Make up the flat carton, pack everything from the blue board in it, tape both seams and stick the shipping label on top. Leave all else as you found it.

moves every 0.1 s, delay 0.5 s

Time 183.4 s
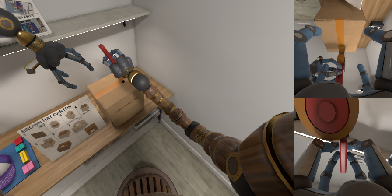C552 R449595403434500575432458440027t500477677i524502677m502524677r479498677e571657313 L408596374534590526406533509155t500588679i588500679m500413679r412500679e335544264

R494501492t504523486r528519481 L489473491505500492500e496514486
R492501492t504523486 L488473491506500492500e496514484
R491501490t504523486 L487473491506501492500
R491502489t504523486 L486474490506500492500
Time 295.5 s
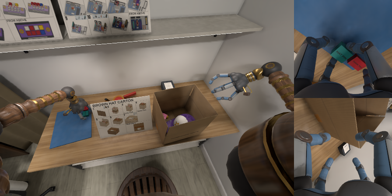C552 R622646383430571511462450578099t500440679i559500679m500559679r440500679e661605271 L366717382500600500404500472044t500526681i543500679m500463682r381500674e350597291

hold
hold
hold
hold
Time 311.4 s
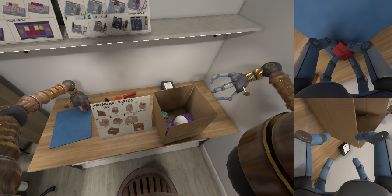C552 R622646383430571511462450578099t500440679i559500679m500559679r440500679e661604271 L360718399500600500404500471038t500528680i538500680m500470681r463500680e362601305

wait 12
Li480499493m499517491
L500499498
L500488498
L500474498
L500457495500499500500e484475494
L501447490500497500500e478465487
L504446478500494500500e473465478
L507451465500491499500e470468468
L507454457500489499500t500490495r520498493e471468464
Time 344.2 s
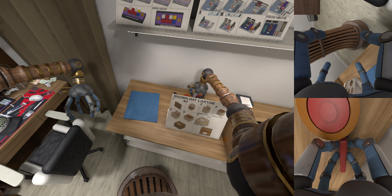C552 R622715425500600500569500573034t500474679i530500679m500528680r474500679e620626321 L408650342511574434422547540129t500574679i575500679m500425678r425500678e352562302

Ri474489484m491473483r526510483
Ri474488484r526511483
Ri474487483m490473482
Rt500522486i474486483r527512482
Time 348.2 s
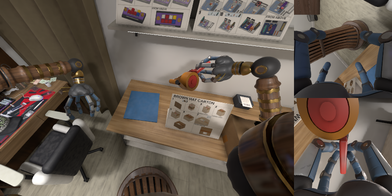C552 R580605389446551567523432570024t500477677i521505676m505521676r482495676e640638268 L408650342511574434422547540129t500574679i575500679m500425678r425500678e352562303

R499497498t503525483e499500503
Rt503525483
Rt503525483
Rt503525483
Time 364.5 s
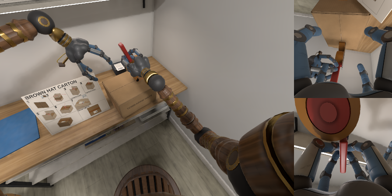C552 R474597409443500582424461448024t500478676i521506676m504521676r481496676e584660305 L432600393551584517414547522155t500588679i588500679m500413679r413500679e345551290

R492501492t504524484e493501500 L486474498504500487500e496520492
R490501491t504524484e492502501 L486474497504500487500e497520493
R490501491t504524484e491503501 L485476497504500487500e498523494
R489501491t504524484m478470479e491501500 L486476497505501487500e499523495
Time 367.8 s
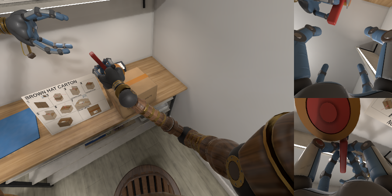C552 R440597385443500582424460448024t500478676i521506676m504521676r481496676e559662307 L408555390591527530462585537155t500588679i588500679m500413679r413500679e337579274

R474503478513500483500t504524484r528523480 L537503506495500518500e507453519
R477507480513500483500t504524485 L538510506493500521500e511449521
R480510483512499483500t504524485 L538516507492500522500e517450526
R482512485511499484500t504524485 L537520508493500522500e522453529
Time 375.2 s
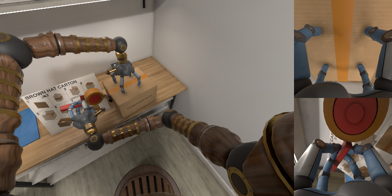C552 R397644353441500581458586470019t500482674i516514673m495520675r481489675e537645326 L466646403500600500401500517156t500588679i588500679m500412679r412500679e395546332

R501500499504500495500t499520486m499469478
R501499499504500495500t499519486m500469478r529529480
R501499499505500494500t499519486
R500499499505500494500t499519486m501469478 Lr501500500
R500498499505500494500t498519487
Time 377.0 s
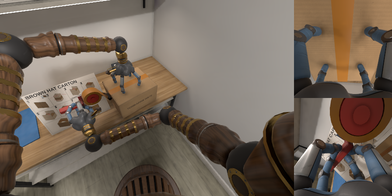C552 R395645352441500581476595483017t500483673i516516673m495520675r483487674e534641330 L467646403500600500401500517156t500588679i588500679m500412679r412500679e395545333

R503514501t497518488e499500500 Li502502500
R503508501t497518488m506468477e500501499
R504501502499501501500t497518488m507468477e502501499
R506488504495501507500t497518488i481467486e507502501 Li503503499
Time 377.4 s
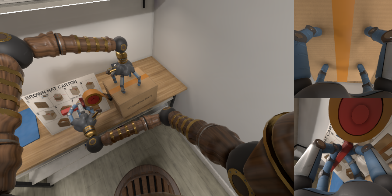C552 R395650352442500581477596484017t500483673i516516673m495520675r483487674e534642329 L467646403500600499401500517156t500588679i586499679m500412679r412500679e395546333

R509475506492500512500t497518488e511502502
R513466509489500515500t497518488m507467476e516503501
R517462511487500518500t497518488e518504500
R520463513486501520500t497517488m508467476e521506499
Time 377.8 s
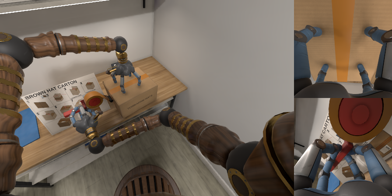C552 R395655352441500581478596484017t500483673i516516673m496520675r483488674e534643328 L467645403500600499401500517156t500588679i586499679m500412679r412500679e395546333

R523465515487501520500t497517488i480467486e522507497
R525469517487500519500t497517488e525508496 Li502502501
R526473517488500518500t497517488i479467485e525508495
R523480515491500515500t497517489e521507495 Lr500500501
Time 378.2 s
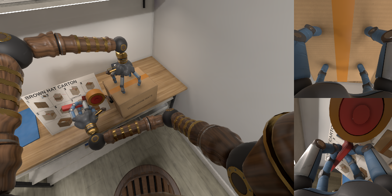C552 R399644355442500581458586470017t500483673i516516673m496520675r483487674e538644327 L467646403500600500401500516156t500588679i588500678m500412679r413500679e395546332

R517486511494500510500t497517489e516505495 Li502501500
R510493507497501505500t497517489m508467475e508502498 Li502501500
Rt497517489
Rt497517489
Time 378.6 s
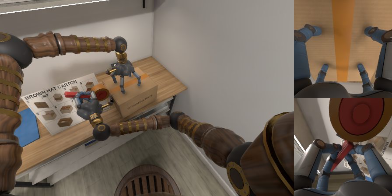C552 R408630362442500581435560453017t500483673i517516674m497520675r484487674e548648325 L467646403500600500401500516156t500588679i588500679m500412679r413500679e395545332

R502500501t497517489 Lr502501500
R503500501t496517489i478467485
R506499503501500499500t496517489m508466475
R509499506500500500500t496516489
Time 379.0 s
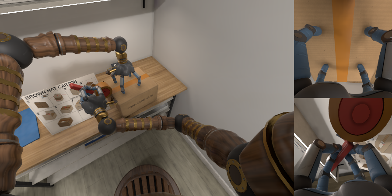C552 R414625365442499581427544448017t500484673i517516673m498520675r484488674e554651323 L467646403500600500401500517156t500588679i588500679m500412679r411500679e395546333

R510500507t496516489
R509500506500501499500t496516489m509466474 Lr502501500
R506501504501501499500t496516489
R502502501t496516489 Li501502500
R495500496t496516489m509466474
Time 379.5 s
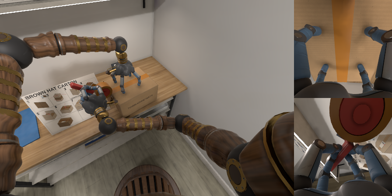C552 R415624366442499581426543448017t500484673i517516673m497520675r484488674e555651323 L467646403500600500401500517156t500588679i588500679m500412679r412500679e395546333

R488497491t496516489
R480493484t496516489i477468484r525529482 Li500502500
R475487480501499499500t496517489
R481473484499499501500t497517489r524527482e473490508
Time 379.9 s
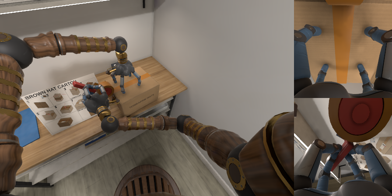C552 R417625368442499582425541448017t500484673i517516673m498520675r484488674e557652322 L467646403500600500401500517156t500588679i588500679m500412679r412500679e395546333

R490461491498500503500t497517489i473472482m500467475r523526483e478487511 Li499501501r501501501
R495457494498500504500t497516489m496467475e481485513
R496458495499500503500t497516489r523523483e482484513
R497464496499500502500t497517489m492468476e485486511
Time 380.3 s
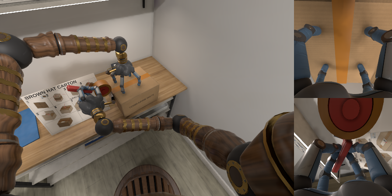C552 R410623363442499582425541448018t500483674i521511675m504520675r485491674e551651322 L466646403500600500401500517156t500588679i589500679m500412679r413500679e395545332

R498472496499500502500t498517489i470475480r522523483e488489508
R499484497t498517489m491468476e494494505
Rt498517489m490468476e500498502 Li499502500
Rt498517489r522523484
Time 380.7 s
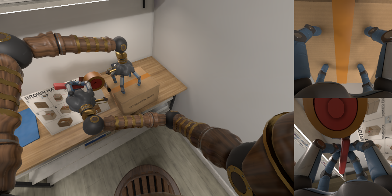C552 R405607360442500582423535446017t500483674i524508677m510519674r486494674e540646326 L467645403500600500401500517156t500588679i588500679m500412679r412500679e395545332

R502499500501500500500t498517489m489468476
Rt499517489 L501502500
Rt499517490m488468476 L508503504r502501500
L516503508500501500500i498502501
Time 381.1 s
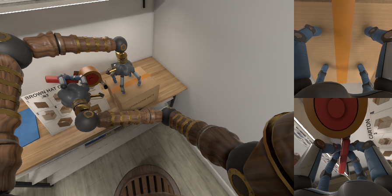C552 R404597358442500582423532445017t500483674i524508677m510519675r486494674e534642329 L467645403500600500401500517156t500588679i588500679m500412679r412500679e395545332

Rt499517489m487468476 L524503512500502500500i496500501
L529503514i495499501r497498500e530510513
Rm486467476 L530503514500502501500i494498501r496497500e534508513
Rm485467476 L530503514i494497501r496496500
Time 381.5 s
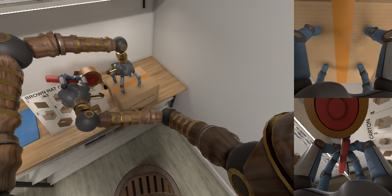C552 R404598359442499582422531445017t500483674i524508676m509519675r486494674e534642329 L467646403500600500401500517156t500588679i590501678m500412679r414501679e395546333

L529503514500502500500i494496501r496495500
Rm484467476 L528503514500502500500r497496500
L529503513501502500500i495497501
Rm483467475 L529503513501502500500r497496500e535512508
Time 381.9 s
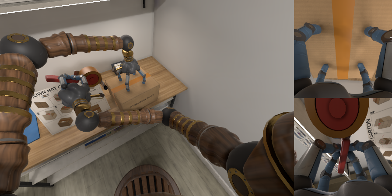C552 R404598359442499582422531445017t500483674i524508676m509519675r485493674e535642329 L477646409500600500402500518156t500588679i591503679m500412679r415503679e404548336

L529503514e538511507
L529503514501501500500e540511506
Rt501517489m482468476 L529503514501502500500r500499500
L528502514r501502500
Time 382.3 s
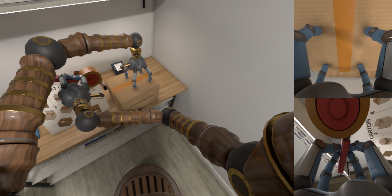C552 R404598359442499582422531445018t500482674i523508676m508519675r485493675e534642329 L488646415500600500402500521156t500588679i588501679m500412679r412500679e417552341

L525502512502501500500r502503500
R500499498 L521501509i495497500
Rt501517489m481468476r523524483 L513501505
Rt501517489 L505501501
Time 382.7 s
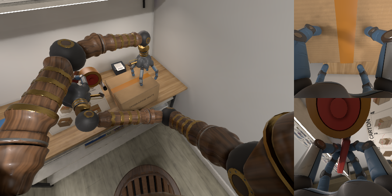C552 R404597359442499582422531445018t500482674i523508676m508519675r485493675e534642328 L500646421500600498403500524156t500588679i589501679m500412679r410497679e432555343

Rt502517488 L501501500t500499500
Rt502517488r523525482 L501501499502500499500t500499501
R499498498t502517488m481469476 L501499499i495499501
R490498493500500500500t502517488 L501489500
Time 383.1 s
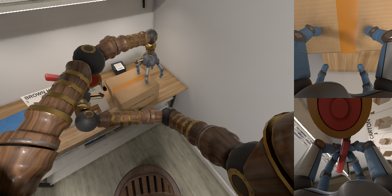C552 R404597358442499582422531445018t500482674i523508676m507519675r485493675e534642328 L509646426499600498403500525157t500589678i587500679m500412679r412500679e449560343

R479498487499500501500t502517488i471474480r524525482 L501475499i496500501e499488500
R465498479498501501500t502517489 L500458498i502501500e499479498
R455497473497501501500t502517489m481469477 L498445497t500500499i504502499e501475498
R449497469496501502500t502518489 L495438496e500471496
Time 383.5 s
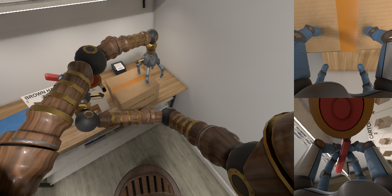C552 R404597358442499582422531445018t500482674i522509676m506519675r485492675e534642328 L510646426499600499403499526156t500588679i587499678m500412679r412500679e450561343

R451498472495501504500t502518489m481469477 L491437494i502501500e497471496
R473496486489503507500t502518489 L481440491500501500500e484470495
R500495503484505511500t502518488 L470446487e470470494
R527495520483505512500t502518488m481469477 L459454484499501500500e459473492
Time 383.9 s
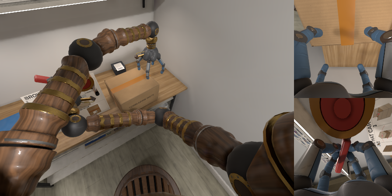C552 R392597352443501582421527445018t500482674i522509676m505519675r485492675e524640326 L510633426500600500403500525156t500587679i585499679m500412679r412500679e448555342

R544496529485505510500t502518488 L452462481498502500500e453477489
R552495534486506510500t503518488r525526481 L448467480498502500500e452478486
R552495533486506511500t503518488 L447468478498502500500e452480483
R552495533486507510500t503518488m481470477 L446468477498502500500e454483481
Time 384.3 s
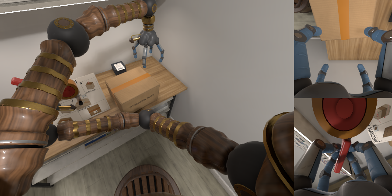C552 R377597345446507584417512446018t500482674i521510675m504519675r484491675e504633321 L504606424500600501403500526156t500587678i588500679m500412679r412500679e443539341

R552495533486508510500t503518488 L446469478498502500500e456494483
R552495533487509510500t503518488 L446469479498502500500
R552496533487510510500t503518488m480470478 L446470479498502500500
R552495533487510510500t503518488i471473480e518505504 L447469479498502500500e466490477
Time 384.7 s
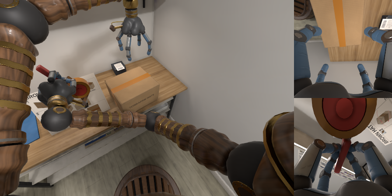C552 R395596357451519585413483453018t500482674i521509675m504519675r484491675e511640320 L482590416500600500404500528156t500587678i588500679m500412679r412500679e420526335

R552496533487510510500t503518488e518504505 L447469478498502500500e470488475
R553496533488510510500t503518488e516503504 L446471476498502500500e470489474
R552498533488510510500t503518488e515502504 L446476474498502500500e470492473
R551500533489511510500t503518488e515501505 L448489468498502500500e465498469
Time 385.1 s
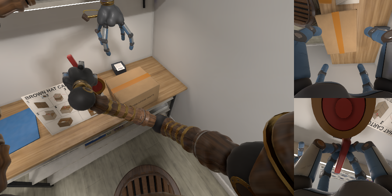C552 R418595372457529585413461469018t500482674i521509675m504519675r484491675e522646319 L457576407500600500405500532156t500587678i588500679m500412679r412500679e398519325

R551501532489511510500t503518488m479470478 L452505461498503500500e461504466
R551501532489512509500t503518488 L461523457498504500500e460511466
R551501532489512509500t503518488 L470535456498504500500e462516467
R552502533490512509500t504518488 L475541456498503499500e465519468
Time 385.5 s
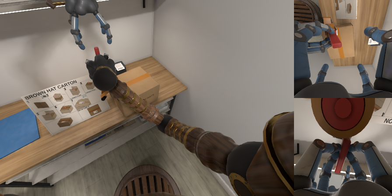C552 R441594387463539584419442491018t500482674i521509675m504519675r484491675e530648320 L433563398501600498406501535156t500587678i588500679m500412679r412500679e382513312

R552503533490512509500t504518487 L478543457498503499500e467522468
R552503533490512510500t504518487m479471478 L479544457498504500500e470523468
R552502533490513510500t504519487 L479543456498504500500e473523467
R551501532491513509500t504519488i470474479 L479543456498503499500e475524466
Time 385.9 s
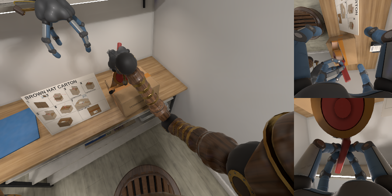C552 R464596402470548583429431515018t500482674i521509676m504519675r484491675e537649322 L413568381500600497408502539156t500587678i588500679m500412679r412500679e364513296

R551501531491513508500t504519488m479471479 L478543456498503499500e477525465
R548502530492513508500t504519488 L478543456498504499500e479526464
R545501528493512508500t504519487 L479543456498504499500e481526463
R535501521494510506500t504519487 L479543456498503500500e484525463
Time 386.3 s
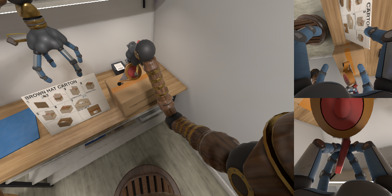C552 R487598417477556580445425537018t500481674i521509676m505519675r484491675e543648325 L403588363500600495410502544156t500587678i588500679m500412679r412500679e348521279

R525500514496507504500t504519487 L479542456499503500500e487525461
R513499507498504502500t504519487m478472479 L479542456499504500500e489525460
R505499501t504519487 L479542457499504500500e491525459
Rt504519487 L480540459499503500500e494524461
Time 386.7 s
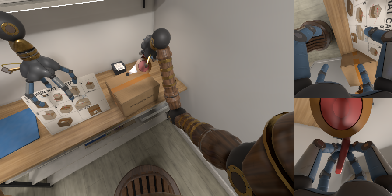C552 R509600431485563576464425555018t500481675i522508676m505519675r484491675e548644330 L392607344502600493413505549156t500587678i588500679m500412679r412500679e337531262

R501499498499500501500t504519487 L482536463499503500500e499511469
Rt504519487 L487527472499502500500e500502476
Rt504519487 L491517481499501500500e500503485
R501498499499500501500t504519487 L496508490
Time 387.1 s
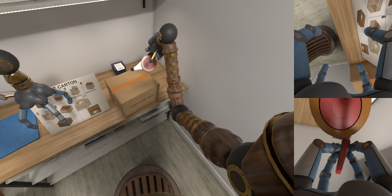C552 R518601437488566574473426562018t500481675i522508676m505519675r484491675e550641333 L382627325502600492416506554156t500587678i588500679m500412679r412500679e330542242

R501498499t504519487 L500502496
Rt504519487
Rt504519488m478472480
Rt504519487
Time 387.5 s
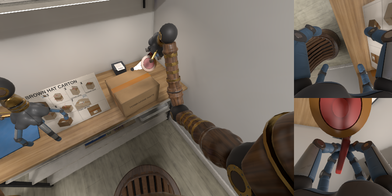C552 R518601437488567574473426562018t500481675i522508676m505519675r484491675e550641333 L374642311502600490418507557156t500587678i588500679m500412679r412500679e329548227

Rt504519487
R501498498499500502500t504519487
Rt504519487
R502498498t504519487
Rt504519487
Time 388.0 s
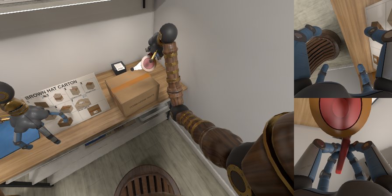C552 R518601437488567573473427562018t500481675i522508676m505519675r484491675e550641333 L373643309502599490418508557156t500587678i588500679m500412679r412500679e329549224

Rt504519487m478473480
Rt504519487
Rt504519487e494501499
Rt504519487e483502497
Rt504519488e475502495
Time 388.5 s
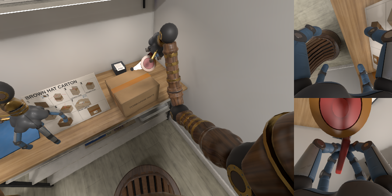C552 R518601436487567573474427563018t500481675i522508676m505519675r484491675e550641333 L374643309502599490418508557156t500587678i588500679m500412679r412500679e329549224

Rt504518488e465502492
Rt504518488e454502489
Rt504518488m478473481e443502487
Rt504518488e441501486
Rt504518488e441501486
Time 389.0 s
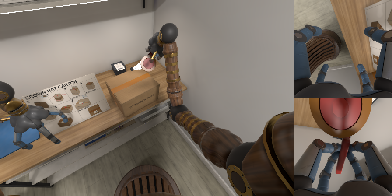C552 R518601436487567573474427563018t500481675i522508676m505519675r484491675e550641333 L374643309502599490418508557156t500587678i588500679m500412679r412500679e329549224

Rt504518488e441501486
Rt504518488e441501486
Rt504518488e441501486
Rt504518488e442501486
Rt504518488e442501487
Rt504518488e386493472
Rt504518488r524526481e405492475 L500499499
Rt504518488e434492482
Rt504518488e444491486
R503498499500501500500t504518488e445491486
Rt504518488e392473472
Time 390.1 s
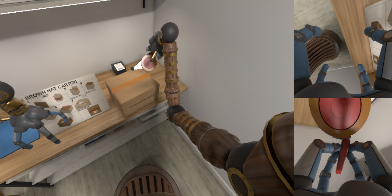C552 R518600437486566574474426562018t500481675i522508676m505519675r484491675e544641332 L373643309502599490418507557156t500587678i588500679m500412679r412500679e329549224

R497501496t504518488e361448460
Rt504518488e378446462
Rt504518488e398449464
Rt504518488e420455468
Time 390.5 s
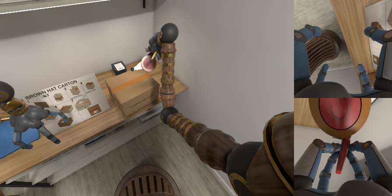C552 R518601437487567573474426562018t500481675i522508676m505519675r484491675e535641330 L374643309502599490418508557156t500587678i588500679m500412679r412500679e329549224

Rt504518488e444460477
Rt504518488e466469487
Rt504518488m478474481e474470492
Rt504518488r524526482e475469492
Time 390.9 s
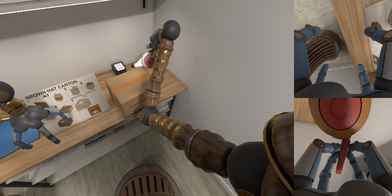C552 R520596438486564576475424560018t500481675i522508676m505519675r484491675e507632324 L374644309502599490418508557156t500587678i588500679m500412679r412500679e329549224

Rt504518488e476467492
Rt505518489e478466493
Rt505518489e480465493
Rt505518488e481463493
